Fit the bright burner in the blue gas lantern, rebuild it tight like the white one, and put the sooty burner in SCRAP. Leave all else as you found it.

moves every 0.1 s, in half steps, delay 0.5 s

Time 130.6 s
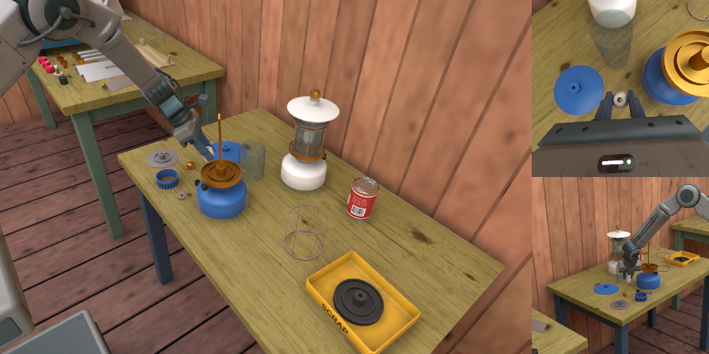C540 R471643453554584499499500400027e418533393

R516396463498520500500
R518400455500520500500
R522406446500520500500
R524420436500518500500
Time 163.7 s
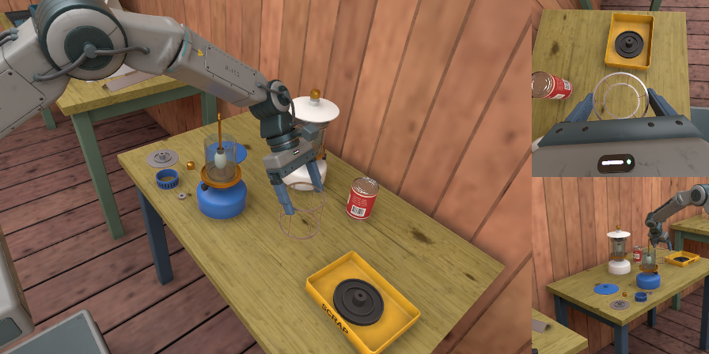C540 R529627391539584464432500427094e443538369

R449406537500488502500
R450408535500488500500
R450408535500488500500
R445412538500488500500
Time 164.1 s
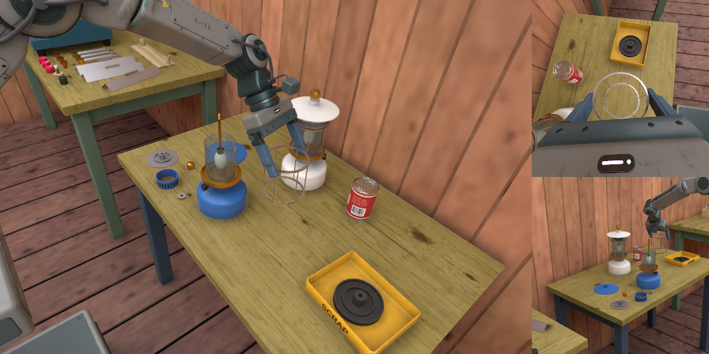C540 R518607399543584467439500421094e432524367

R440418543500488500500
R428434548500488500500
R423454551500490500500
R424484549500490500500
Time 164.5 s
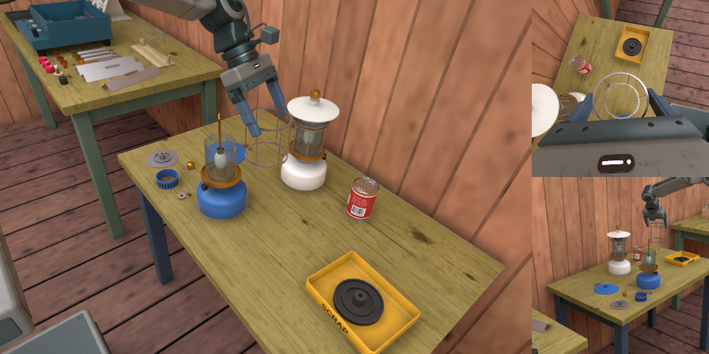C540 R508588406545584471446500416094e422514364

R435512543500492500500
R460542527
R482564512500498500500
R496588501
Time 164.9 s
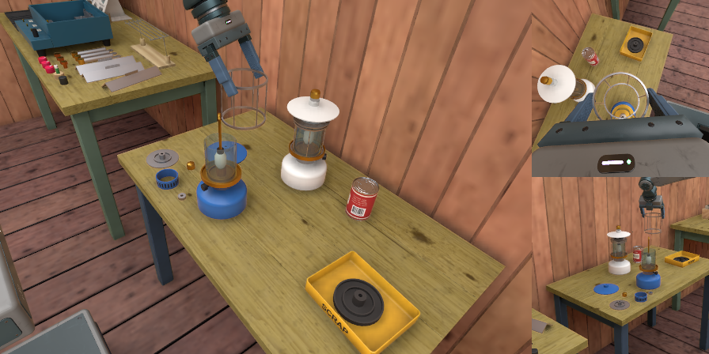C540 R494572415548584475453500411094e413508363

R498602500
R500610500
R500610500
R498600500
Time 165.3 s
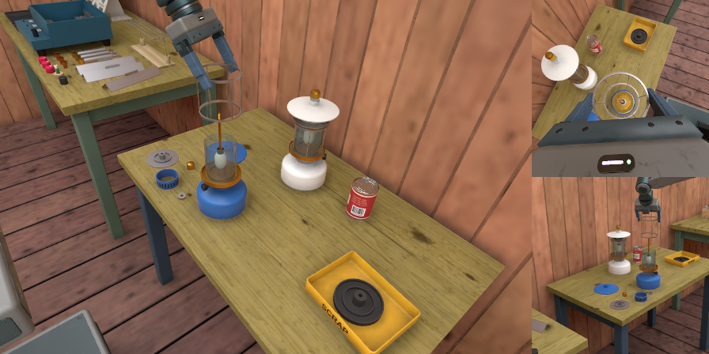C540 R482576422549584477457500410094e407506364

R499586498
R500562500
R500538498
R500516500
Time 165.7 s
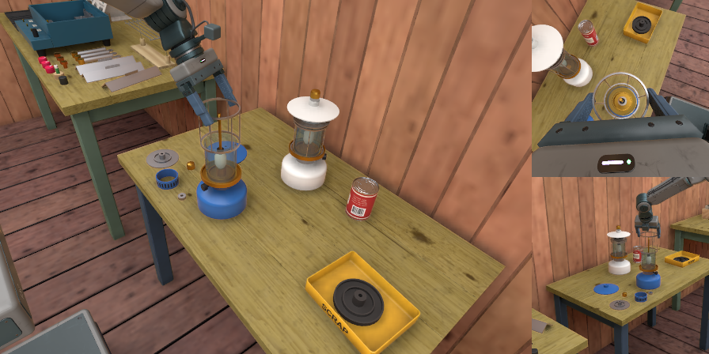C540 R482598423549584477458500409094e411509369

hold
hold
hold
hold
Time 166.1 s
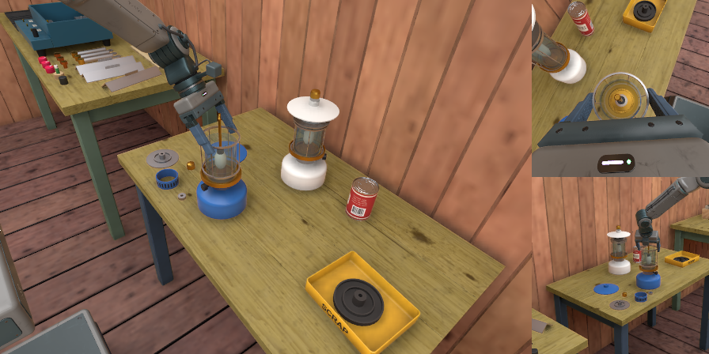C540 R482614422549584477458500409094e415515374

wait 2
R498502500
R498506500
R500508500
R500508500
R500508500
R498510500
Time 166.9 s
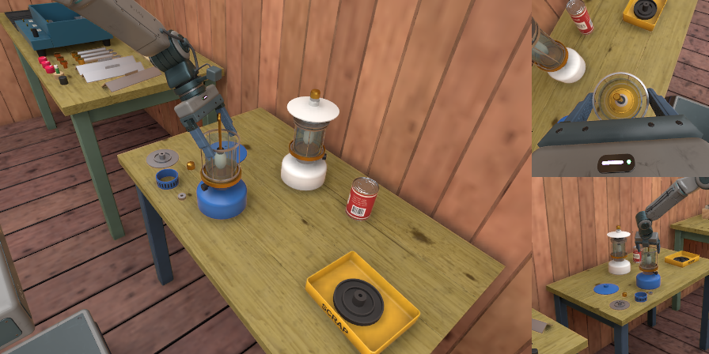C540 R482616423549584477458500409094e416516375

R500510500
R500508500
R500500500
hold
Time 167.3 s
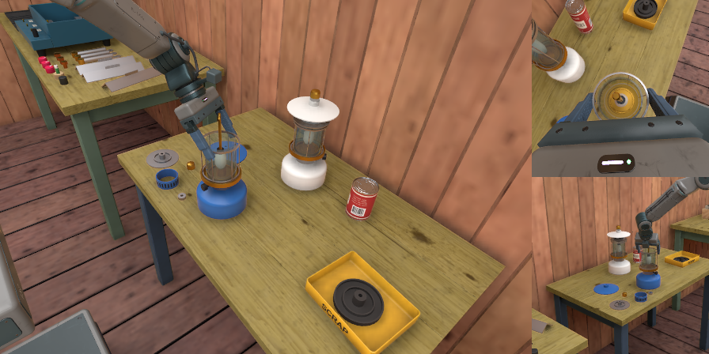C540 R482617423549584477458500409094e416516376

hold
hold
hold
hold
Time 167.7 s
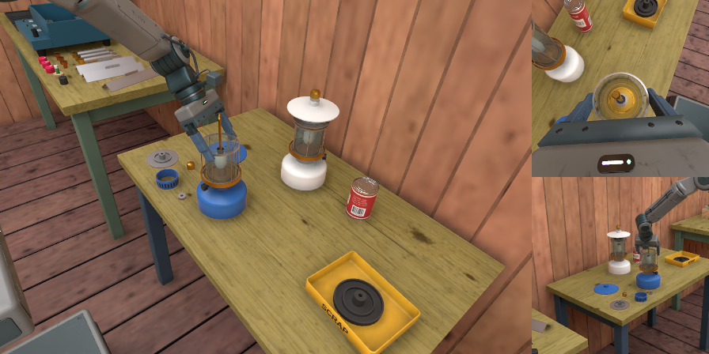C540 R482619423549584477458500409094e416517376

R500500498500500500516
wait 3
R498498501
R490494506
R479488511
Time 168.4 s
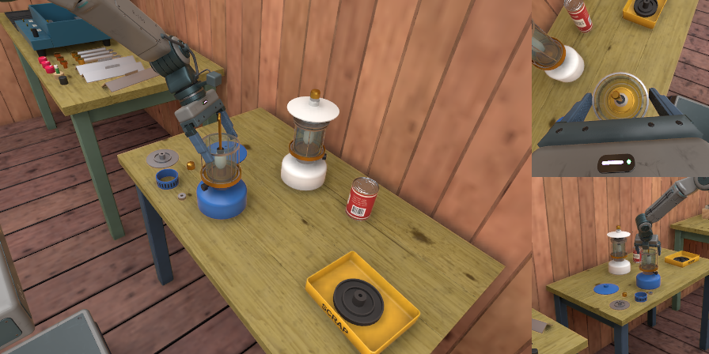C540 R482619422549584477458500409110e416517376

R462484521
R446486534500498500500
R433508551500490500500
R430532563500480502460
R430550571500476502460
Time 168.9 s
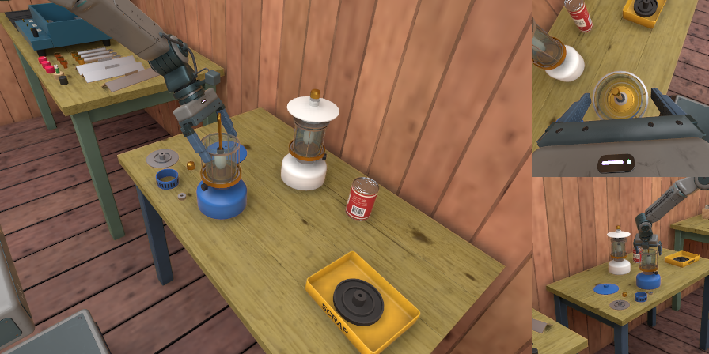C540 R481618423549584477458500409110e416517376

R432554572500478500460
R432558572500478500464
R432558572500478500500
R435558570500478500500
